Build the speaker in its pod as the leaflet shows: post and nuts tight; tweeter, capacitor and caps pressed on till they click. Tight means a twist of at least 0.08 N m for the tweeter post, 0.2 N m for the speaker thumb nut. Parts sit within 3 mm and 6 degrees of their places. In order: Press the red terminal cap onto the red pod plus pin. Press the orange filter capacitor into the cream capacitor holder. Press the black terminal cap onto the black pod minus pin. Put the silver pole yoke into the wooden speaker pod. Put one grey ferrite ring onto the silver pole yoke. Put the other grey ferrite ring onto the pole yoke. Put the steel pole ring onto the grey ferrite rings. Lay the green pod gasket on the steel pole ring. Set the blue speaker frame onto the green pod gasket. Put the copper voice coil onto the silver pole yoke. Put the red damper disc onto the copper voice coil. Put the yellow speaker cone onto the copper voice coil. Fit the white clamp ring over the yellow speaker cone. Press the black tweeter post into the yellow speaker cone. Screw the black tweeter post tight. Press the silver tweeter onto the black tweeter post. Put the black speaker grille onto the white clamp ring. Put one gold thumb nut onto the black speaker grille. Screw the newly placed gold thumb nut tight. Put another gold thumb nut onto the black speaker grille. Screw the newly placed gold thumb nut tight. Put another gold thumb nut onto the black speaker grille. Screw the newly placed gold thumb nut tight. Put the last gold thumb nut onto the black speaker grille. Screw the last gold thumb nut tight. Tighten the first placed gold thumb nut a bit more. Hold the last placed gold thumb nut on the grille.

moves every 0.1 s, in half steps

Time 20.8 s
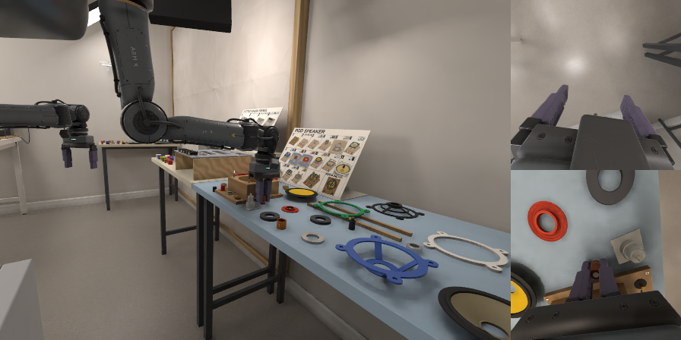C510 R508561441500600499411499455017e432499392 L320548486500600500600500500094e304499397

R500470502500498500500
R493444505500490500500
R482422509500478500500
R467414517500462500500
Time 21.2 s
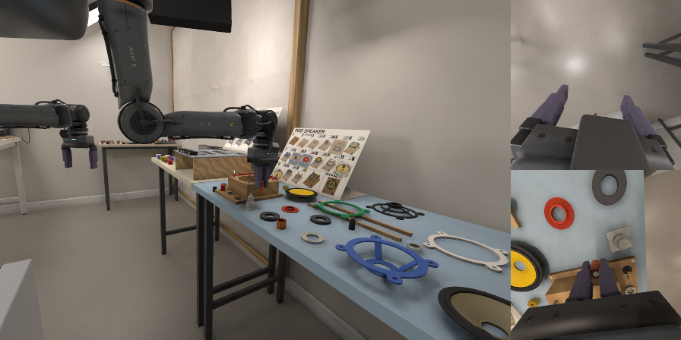C510 R506549442500600500415500447017e430499392 L320548486500600500600500500094e304499397

R452416522500448500500e479502507
R443436527500440502500e475500506
R441462529500434502500
R436494532500426500500
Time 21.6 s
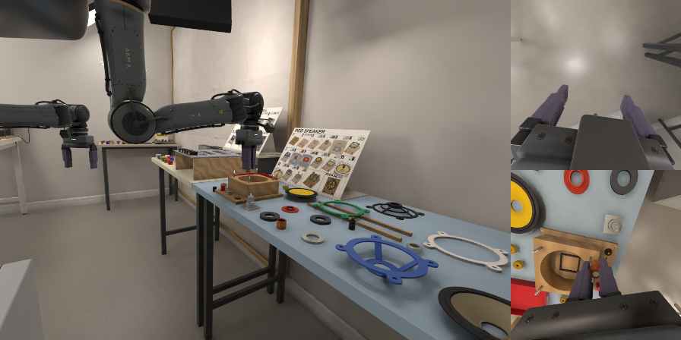C510 R492535449501600500453500412017e424499394 L320548486500600500600500500094e304499397

R430522533498420500500
R432544531498426502500
R445558527500438502500
R467556517502460500500
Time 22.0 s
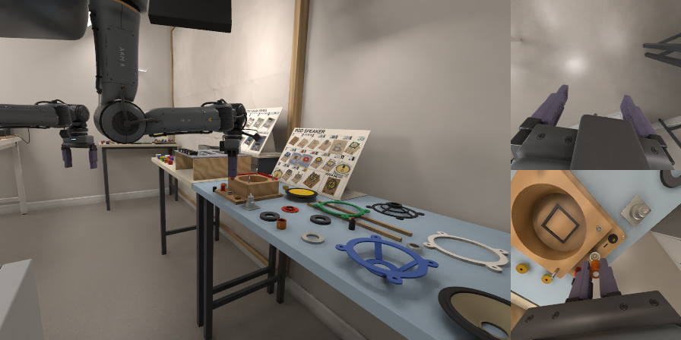C510 R479545455501600499503499400017e419499391 L320548486500600500600500500094e304499397

R485548506502482500500
R496534501
R500520502
R500512502500500500500
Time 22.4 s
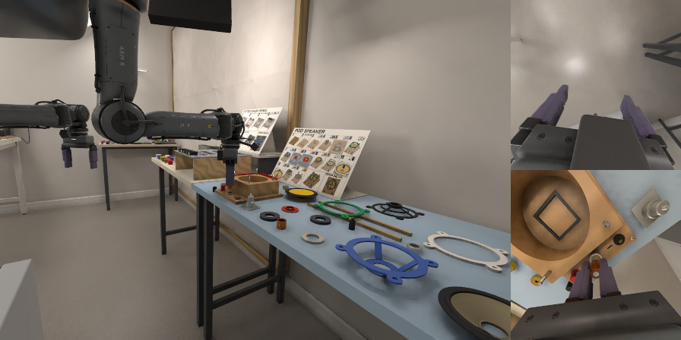C510 R478552456500600499508499400017e420499388 L320548486500600500600500500094e304499397

R500510500
hold
R500502500
hold
hold
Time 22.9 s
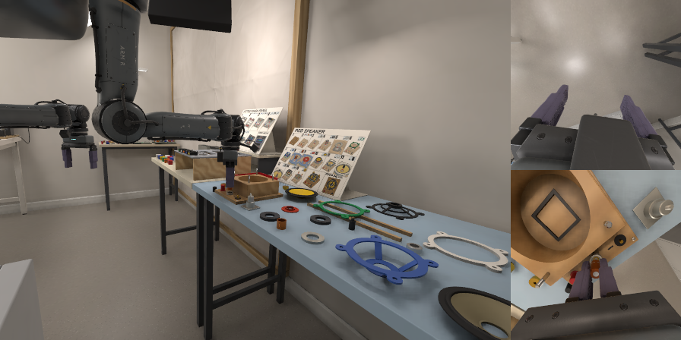C510 R478553456500600499508499400017e420499388 L320548486500600500600500500094e304499397

hold
R500504500
R502508500
R502508498
R502508498500498500500
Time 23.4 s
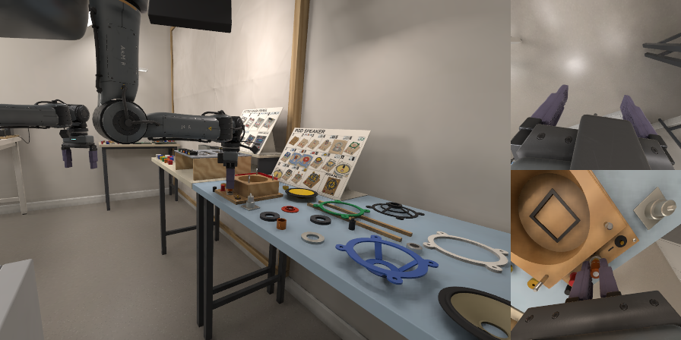C510 R478554455500600499508499400017e421499387 L320548486500600500600500500094e304499397

R500508500500484500500
R500506500500470500500
R500506500500466500500
R500506500500464500500
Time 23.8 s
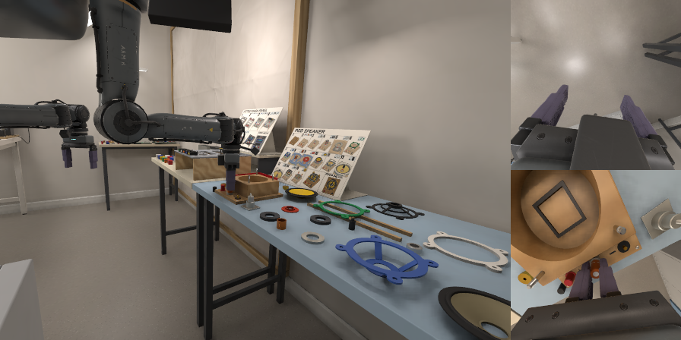C510 R478556455501600499526499404017e421499388 L320548486500600500600500500094e304499397

R500504500500464500500
R500506500500468500500
R498508498500480500500
R496510497
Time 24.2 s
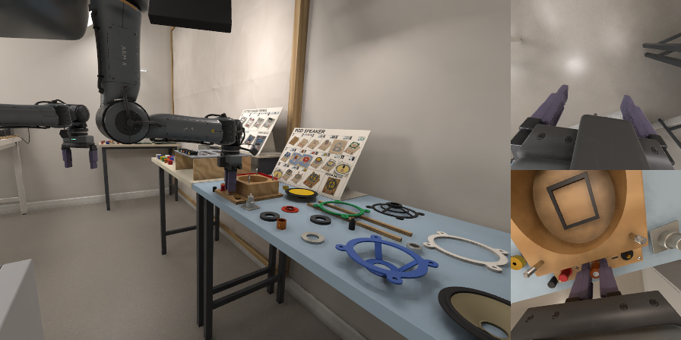C510 R478557455501600499548499412017e422499388 L320548486500600500600500500094e304499397

R497514495
R495516495
hold
hold
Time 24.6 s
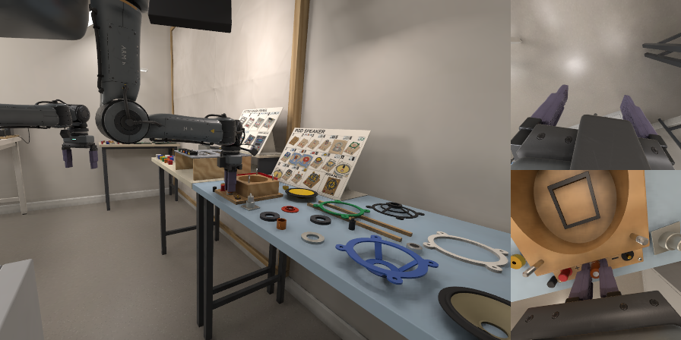C510 R478557455501600500548499412017e422499388 L320548486500600500600500500094e304499397

R497510495
R498506498
R500502498
R500498500
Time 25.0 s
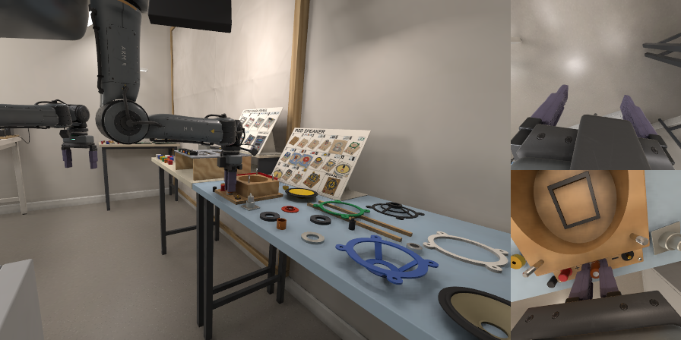C510 R478557455501600500548499412017e422500388 L320548486500600500600500500094e304499397

R500496500
hold
hold
R500498500
R500500500500500500510
R500500500500500500509
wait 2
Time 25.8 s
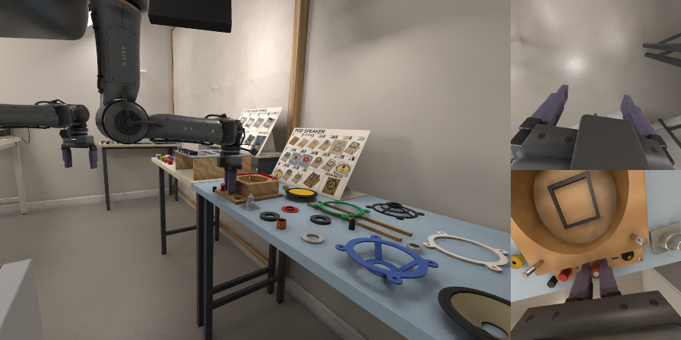C510 R478557455501600500548499412022e422499388 L320548486500600500600500500094e304499397

hold
hold
R500498500
R500486500
R500472500500500500506
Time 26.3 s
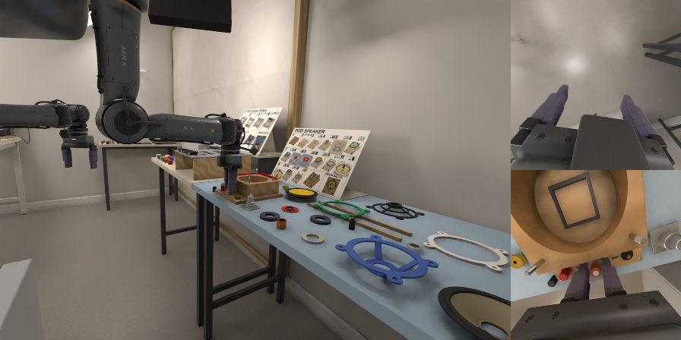C510 R478556455501600500548499412026e421499389 L320548486500600500600500500094e304499397

R498456502500504500500
R495444505500510500500
R483452517500526500500
R471470530500546500500
